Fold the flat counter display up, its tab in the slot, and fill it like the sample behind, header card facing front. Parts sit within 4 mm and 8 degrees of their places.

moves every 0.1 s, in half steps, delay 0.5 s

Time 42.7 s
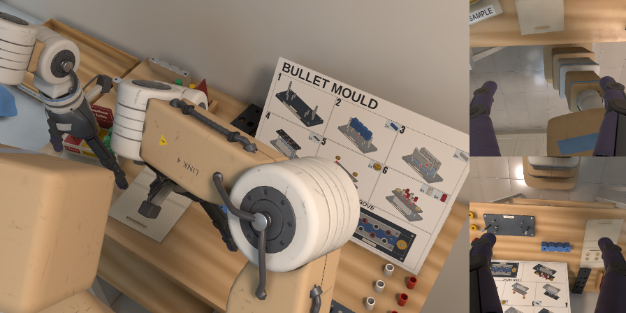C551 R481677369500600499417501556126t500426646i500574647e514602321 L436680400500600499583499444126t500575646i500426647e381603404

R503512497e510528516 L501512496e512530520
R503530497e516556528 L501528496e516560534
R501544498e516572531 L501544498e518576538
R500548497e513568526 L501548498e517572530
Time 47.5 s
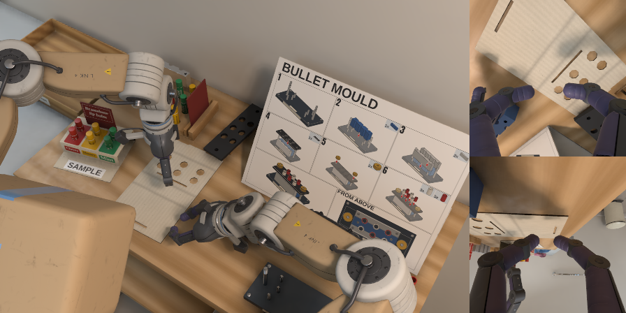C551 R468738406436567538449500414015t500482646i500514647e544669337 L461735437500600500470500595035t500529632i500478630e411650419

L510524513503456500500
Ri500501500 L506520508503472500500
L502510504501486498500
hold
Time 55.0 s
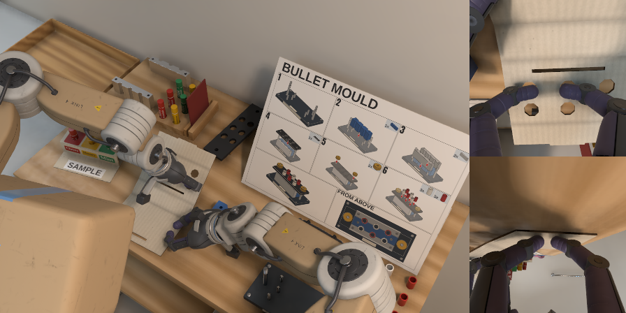C551 R463749409435565538451501413008t500487644i500512645e539677341 L466742436523589540413500550023t500521630i500482631e406655424

Rt500485504i500517504 L494494485512500495500e543484470
L496496492505500497500e522494482
Rt500486504
Rt500497501i500505501
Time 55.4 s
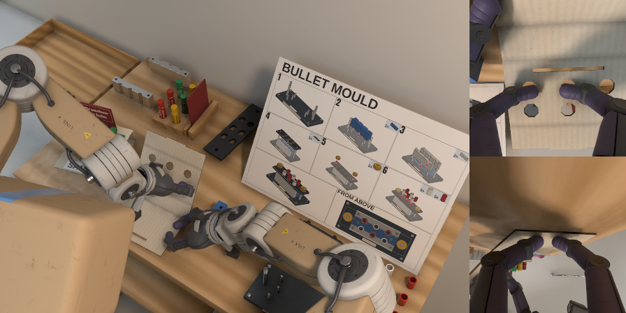C551 R463748408434565538451501413010t500487645i500513646e539677341 L463738432533575557413500550023t500521630i500482631e414649418

Rt500507498i500492498
Rt500513496i500484495 Lt500492495i500511494
Rt500517493i500477491 Lt500497498i500504498
Rt500520492i500474489 Lt500501500i500499500
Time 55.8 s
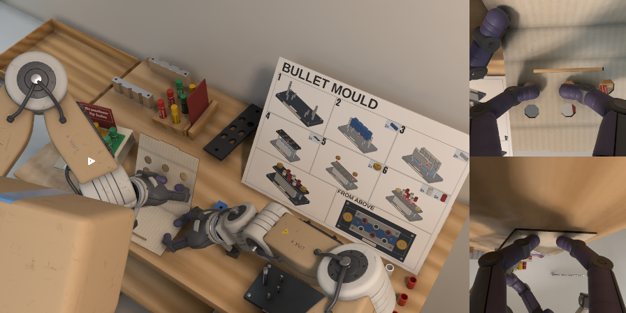C551 R463748409434565538451501413024t500479647i500520647e539677341 L463737430536569563413500550022t500521630i500483631e420648414

Rt500515495i500487495 Lt500504500i500497500
R499520486494500498500t500492504i500513506 Lt500506501i500494500
Rt500490505 Lt500504500i500493500
Rt500489505 Lt500501500i500495500
Rt500490505i500508503
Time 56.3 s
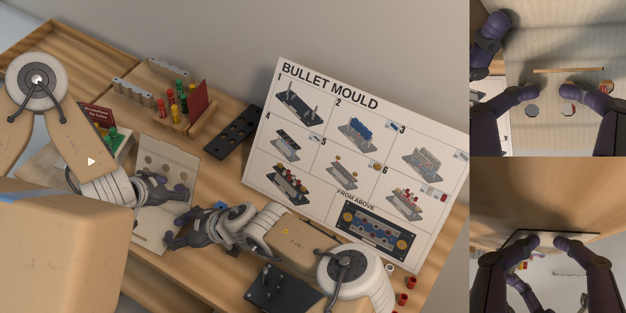C551 R463749410435565539450502413010t500484645i500510644e539677341 L463737430536569563413500550022t500521630i500483631e420648414

R501522493t500490505i500508503
R500498500500500500500t500490504i500508503
Rt500489504i500509503
Rt500491503
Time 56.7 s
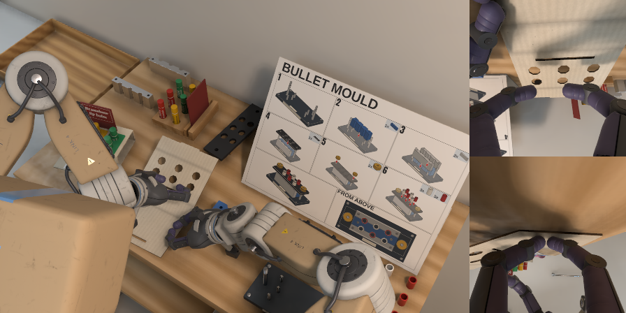C551 R463749409435565539450502413005t500488643i500509644e539677341 L463737430536569563413500550031t500526631i500478631e420647413

R497502497
Rt500496501 L498496496
R498506496t500499500i500501500
R498518493494500498500t500501499
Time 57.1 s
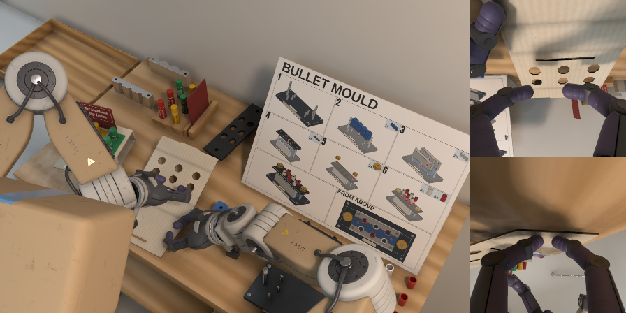C551 R464748409435565539450502413018t500482647i500516647e540677340 L463737430536569563413500550033t500525630i500476631e420647414

R498530490491500495500t500502499i500499500 L496498499e499490494
R498532490t500503499 L483488496496496502500e493470486
Rt500505499 L473476496491488505500
Rt500507499i500499501 L472476503480474512500
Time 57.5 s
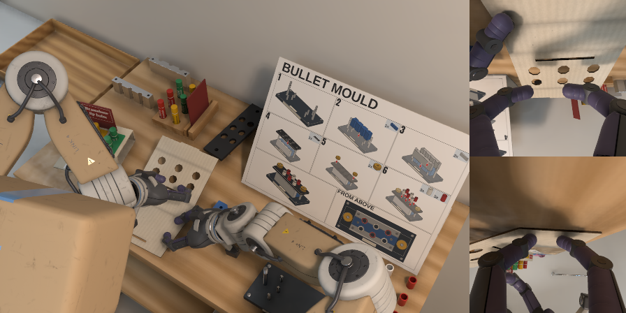C551 R463748409435565539450502413025t500477649i500519647e539677341 L463737430536569563413500550033t500525630i500476631e420647413

Rt500508499i500498501 L474482513469462519500
Rt500509499 L478486518463458516500
Rt500511498 L478486521460456514500
Rt500511497i500497500 L475488524460456511500
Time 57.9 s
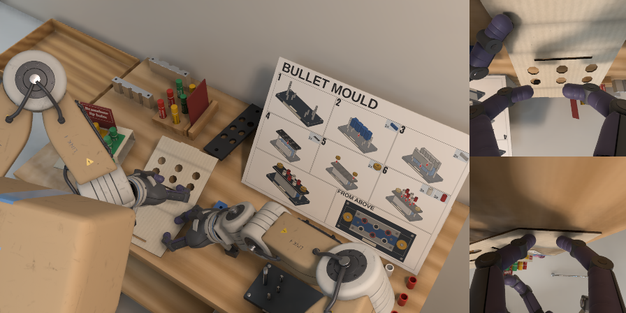C551 R463748409435565539450502413026t500476647i500518647e539677341 L461736430535570563413500549033t500525630i500476631e420644412

Rt500512497i500496500 L474488525460456508500
Rt500513496i500495500 L473490524461458504500
Rt500513496 L471492526459456500500
Ri500495501 L472492528458456497500
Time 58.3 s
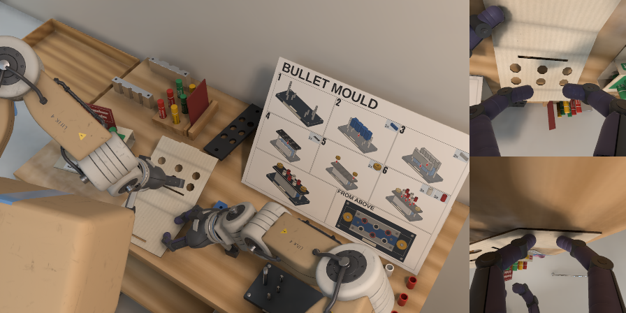C551 R463748409435565539450502413026t500477648i500519647e539677341 L455732432512584553403498526033t500525630i500476631e412638413

Ri500496501 L472494528460456495500
Rt500503500 L473496527461456491500e487522515
Rt500500501i500499502 L474496525462456487500
Rt500498501i500500502 L474498525463458485500
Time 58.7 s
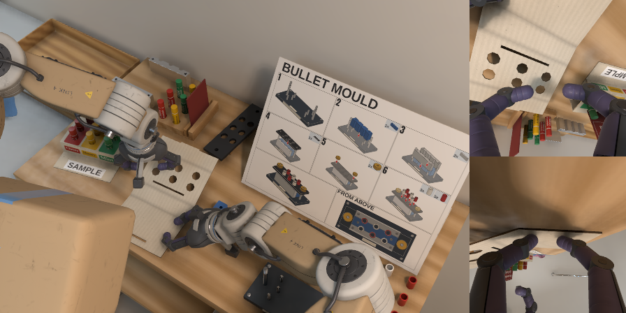C551 R463748409435565539450501413021t500481647i500519647e539677341 L450730436494596526400495495033t500525630i500476631e405640417

Rt500496502i500500503 L474500525464458481500
Rt500495502 L473502524465456479500
Rt500493502i500501503 L472506521468456476500
Rt500492503i500502503 L478510518470456473500
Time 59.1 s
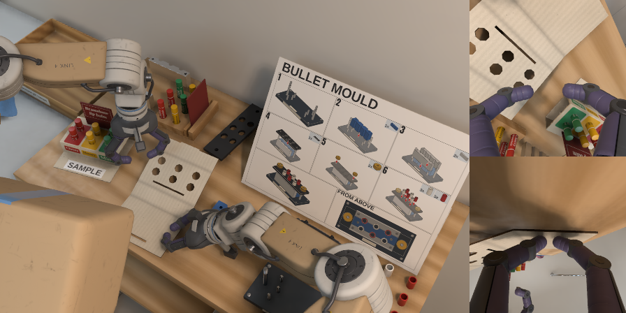C551 R462749408434565537451499413007t500491644i500514645e539677341 L444729442495600493407493464033t500525630i500476631e401645421

Rt500491503i500503503 L480516515473458470500
Rt500490503i500504503 L487528510476462470500
Rt500489503 L493538505482466475500
Rt500488504i500505504 L503542500490480487500
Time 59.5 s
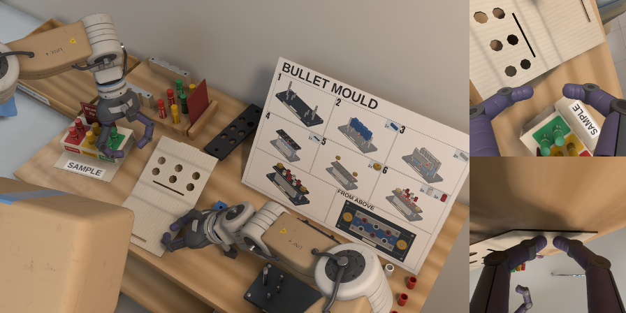C551 R462749408434565537451499413007t500491644i500514646e539677341 L439729447515593467422491438033t500525630i500476631e395652425

Rt500488504i500506504 L509536495
Rt500487504i500507504 L509520495501500498500
Rt500486504i500508504
hold
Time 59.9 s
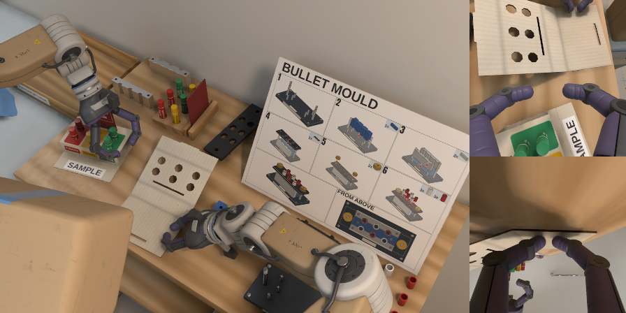C551 R462749408434565537451499413007t500489644i500513646e539677341 L436733450545579459443490419033t500525630i500476631e379664429

Rt500486504i500508504
Ri500509504
Rt500486505i500510504
Rt500485505 L500500500
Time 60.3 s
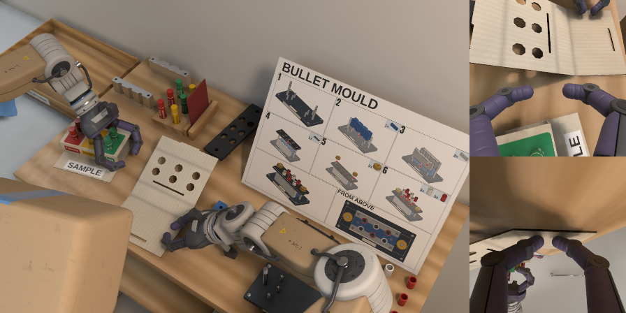C551 R462748408434565537451499413010t500487644i500513646e539677341 L437741450554574459450490414033t500525630i500476631e373672429

Ri500511504 L502500501
Rt500484505i500511504
Ri500512504
Rt500483505
hold
Ri500513505 Lt500502503i500498503
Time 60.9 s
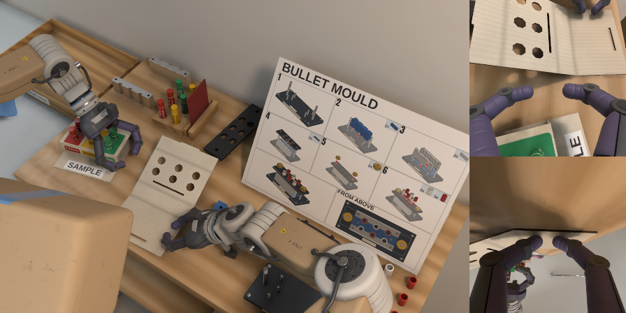C551 R462748408434565537451500413012t500486645i500514646e539677341 L437741450554574460450490414033t500525630i500476631e373672429

Lt500510510i500486511
Rt500483505i500514505 Lt500529516i500468516
Lt500543513i500459513
Ri500515504 Lt500537506i500464505
Rt500483504 Lt500522500i500478500
Ri500516504 Lt500509499i500490499
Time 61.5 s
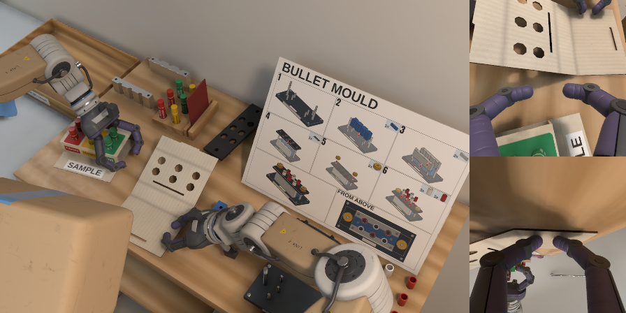C551 R462748408434565537451500413012t500485645i500514646e539677341 L437741450554574460450490414035t500526632i500475632e374672429

hold
Lt500501500i500501500
Ri500516505 L505498494500498500500t500488500i500512500
L512500489
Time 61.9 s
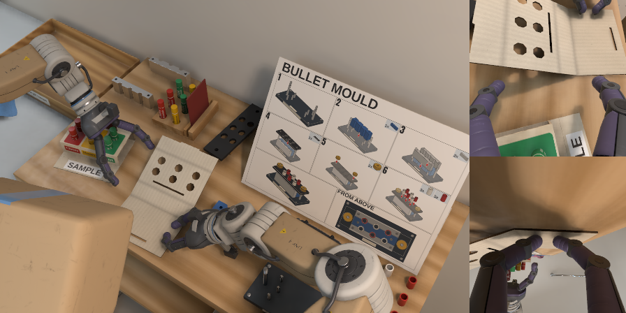C551 R462748408434565537451500413013t500485645i500514646e539677341 L437741450554574460450490414125t500571647i500430647e374672429

L520504491500498500500t500489499i500511499
L529506496500498500500t500493499i500511499
Rt500486504 L533504498t500494500i500512500
L530500501t500495500i500513500
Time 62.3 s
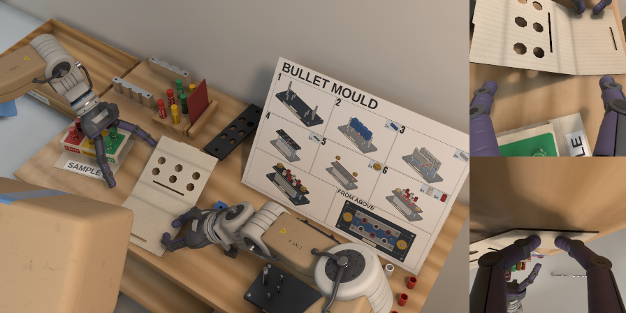C551 R462748408434565537451501413017t500483645i500516646e539677341 L437741450554574460450490414126t500574647i500427647e374672429

L520492504501500498500t500494500i500513500
Rt500487504 L512486507503500497500t500493500i500512500
L506478508504500495500t500492500i500512500
L505470507505500494500t500492500i500512500
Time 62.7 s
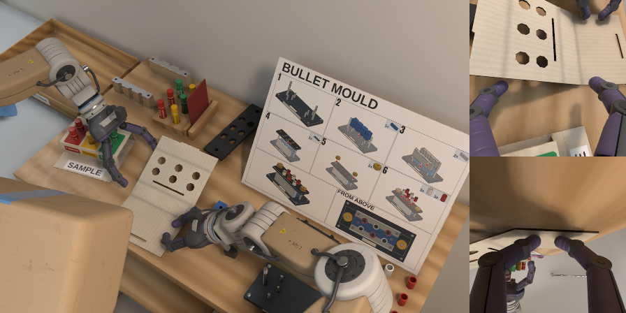C551 R462748408434565537451500413017t500483645i500516646e539677341 L443742449554574460451490413098t500559646i500445646e376674430

L502464504506498492500t500492500i500512500
Rt500488504 L500462500506498492500t500492500i500512500
Ri500515505 L498460496506500492500t500492500i500512500
L496458492505502491500t500489500i500499500e471486494
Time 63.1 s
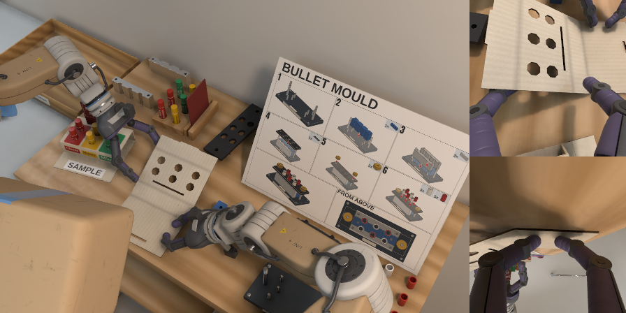C551 R462748408434565537451500413017t500483645i500516646e539677341 L446740450556574461451492413075t500551646i500459646e378673430

Rt500488504 L495456488505500491500t500488500i500496500e461482491
L491456482506500492500t500488500e456488490
Rt500488504 L488458480508500491500t500487500
L486460476506500489500t500487500
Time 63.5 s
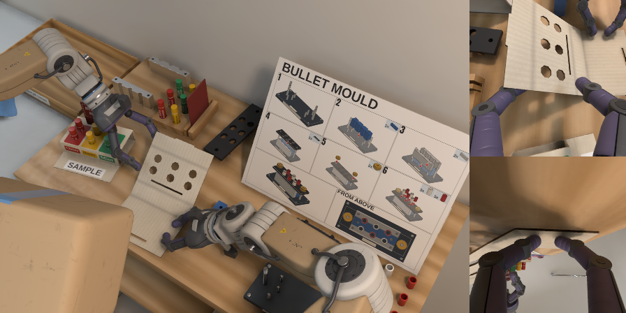C551 R462748409434565537451500413016t500484646i500516646e539677341 L447732451560572465451499413052t500541646i500472647e373671429

L484466472505502491500t500487500
Rt500489503 L481474466506502492500t500498499i500506499
L481480464506502492500t500494496i500518496
L481486464504500493500t500487492i500532489
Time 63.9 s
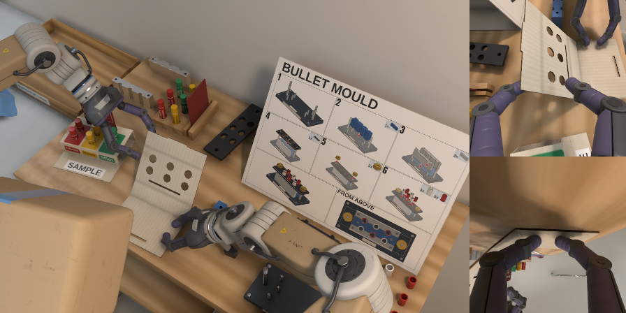C551 R462748409434565537451500413016t500484646i500516647e539677341 L445724449564570468451505413044t500529646i500468647e366669427

L481490466502500494500t500480490i500536485
L484492472502502494500t500485493i500526488
L490494481t500485494i500520491
L495496488501500498500i500520491
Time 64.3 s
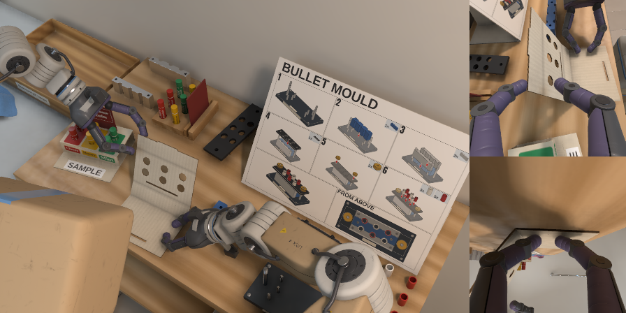C551 R462748409434565537451500413016t500484646i500517647e539677341 L442718443568567472451513414032t500517646i500469647e354670424

L496496492t500485494
Lt500485493i500523488
Lt500484492i500524487
Ri500514505 Lt500485493i500524488
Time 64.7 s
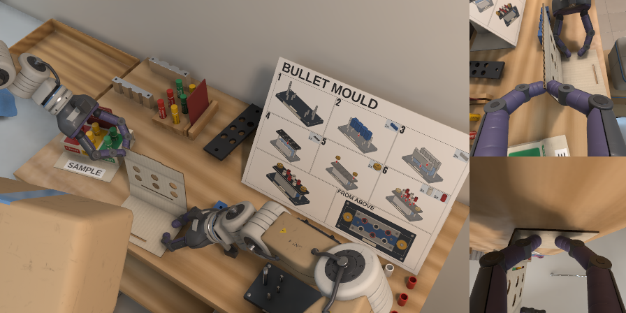C551 R462748409434565537451500413016t500484646i500517647e539677341 L438716436571565473452517414000t500506640i500491640e346672419

Lt500487493i500521490
Lt500489494i500519491
Rt500490503 Lt500490495i500517492
Lt500492496i500515494
Lt500493497i500514495
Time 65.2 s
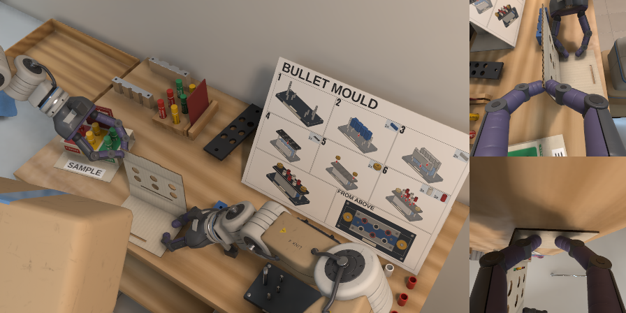C551 R462748409434565537451500413016t500484646i500517647e539677341 L438716435571565473452517414000t500504642i500490642e344672418

Li500513495
Lt500494497i500512495
Lt500495498i500510496
Lt500496498i500508497
Lt500497499i500507498
Rt500491502 L504500495t500490495i500517492
L505502494501502498500t500483490i500526485
Li500527484
Lt500482490i500529484
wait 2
Li500529483
Rt500493503
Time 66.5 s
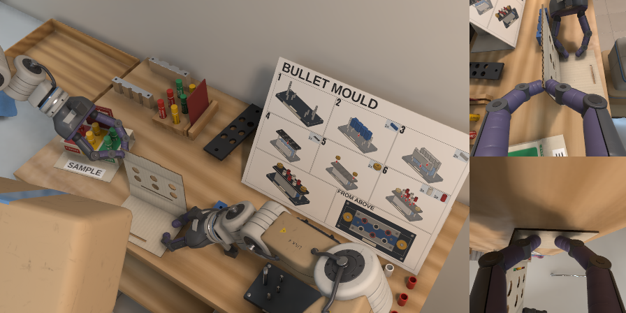C551 R462748409434565537451500413017t500483646i500516647e539677341 L438716435572564473452518414000t500503643i500490643e344672418

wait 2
L504500495503500497500
Ri500514504 L500502490510502488500
Rt500493502 L497504485517504476500
L495504481521506471500
L494506479524506471500
L494508482524508471500
Ri500513504 L496510483524508471500
L496512483524510471500
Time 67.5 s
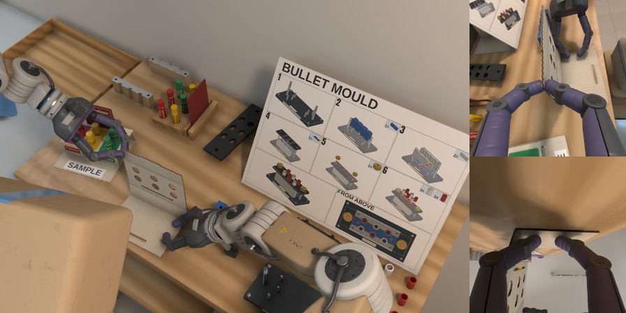C551 R463748409434565537451500413017t500484646i500517647e539677341 L437716435574562475452523415000t500503643i500490643e341673416

L494512482524510471500
L496514483524510471500
L497514485526512472500
L497514487524512473500
